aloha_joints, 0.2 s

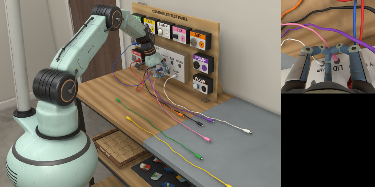R joints -23 52 67 -24 47 9, 637 203 71, 25 -17 -95, 86 49 14, 0, tips 0 0 131, 8 7 131, -9 5 131. Torso joints 290. Base. Camera -428 -1063 828, 53 72 -45, 79 -62 -7
[-0.394, 0.912, 1.165, -0.419, 0.820, 0.153, 0.00, 0.000, 0.000, 0.131, 0.008, 0.007, 0.131, -0.009, 0.005, 0.131, 0.290, 0.000, 0.000, 0.000]

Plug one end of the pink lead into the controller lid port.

[-0.387, 0.928, 1.134, -0.411, 0.832, 0.137, 0.02, 0.000, 0.013, 0.121, -0.007, -0.005, 0.118, 0.007, -0.004, 0.118, 0.290, 0.000, 0.000, 0.000]
